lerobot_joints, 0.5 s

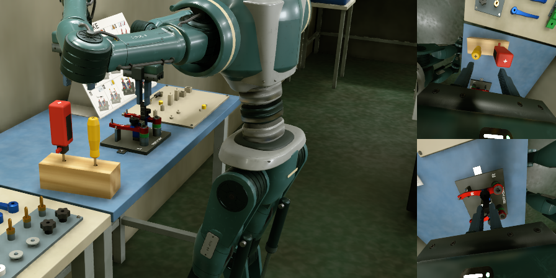R joints 76 20 -89 106 -104 90 -13, 378 -16 117, 0 0 -100, -99 -16 0, 14. L joints 104 84 -87 131 -78 102 -32, 312 330 274, 0 0 -100, 99 17 0, 56. Torso joints 486. Base. Camera -663 1384 734, 46 -80 -39, -86 -52 4
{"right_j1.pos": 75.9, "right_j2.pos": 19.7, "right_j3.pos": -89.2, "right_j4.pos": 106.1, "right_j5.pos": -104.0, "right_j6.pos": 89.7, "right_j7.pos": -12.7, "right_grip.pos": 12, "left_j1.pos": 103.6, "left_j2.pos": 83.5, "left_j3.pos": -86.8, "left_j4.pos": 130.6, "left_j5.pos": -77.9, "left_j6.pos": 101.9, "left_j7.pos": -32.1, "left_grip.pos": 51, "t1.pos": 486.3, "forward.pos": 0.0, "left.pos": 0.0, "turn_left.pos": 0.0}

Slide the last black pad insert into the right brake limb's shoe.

{"right_j1.pos": 74.7, "right_j2.pos": 19.7, "right_j3.pos": -90.2, "right_j4.pos": 105.5, "right_j5.pos": -105.4, "right_j6.pos": 88.5, "right_j7.pos": -13.0, "right_grip.pos": 0, "left_j1.pos": 103.6, "left_j2.pos": 83.5, "left_j3.pos": -86.8, "left_j4.pos": 130.6, "left_j5.pos": -77.9, "left_j6.pos": 101.9, "left_j7.pos": -32.1, "left_grip.pos": 51, "t1.pos": 486.3, "forward.pos": -0.1, "left.pos": 0.1, "turn_left.pos": 0.0}
